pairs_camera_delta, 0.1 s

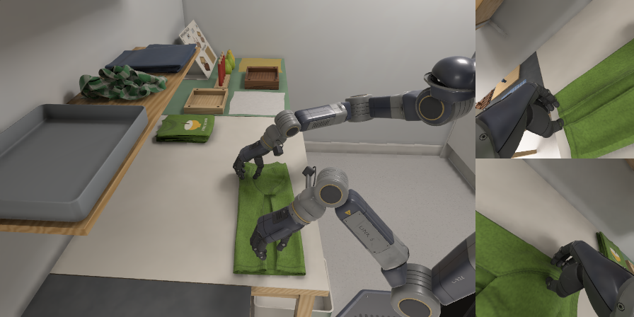R 40 61 1101, -1 82 58, -100 -6 7, 29, tips 15 27 123, 21 69 125, 4 73 124, -13 69 122, -28 71 109. L 85 218 779, 2 82 57, 100 1 -4, 24, tips 15 -27 124, 21 -67 126, 4 -66 125, -12 -67 122, -28 -69 109. Base. Camera 1505, -2 -82 -57

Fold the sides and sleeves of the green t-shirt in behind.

R: position x=-3 y=-3 z=-1 rotation rx=+0.1 ry=+0.0 rz=+0.0 grip=-1 thumb thumb_x=+0 thumb_y=-1 thumb_z=+1 index index_x=+0 index_y=+0 index_z=+0 middle middle_x=+0 middle_y=-1 middle_z=+0 ring ring_x=+0 ring_y=-3 ring_z=+0 little little_x=+0 little_y=-3 little_z=+0 | L: position x=+0 y=+0 z=+0 grip=-1 thumb thumb_x=+0 thumb_y=+0 thumb_z=+0 index index_x=+1 index_y=+1 index_z=+0 middle middle_x=+0 middle_y=+0 middle_z=+0 ring ring_x=+0 ring_y=+0 ring_z=+0 little little_x=+0 little_y=+0 little_z=+0 | base forward=+0 left=+0 turn_left=+0.0
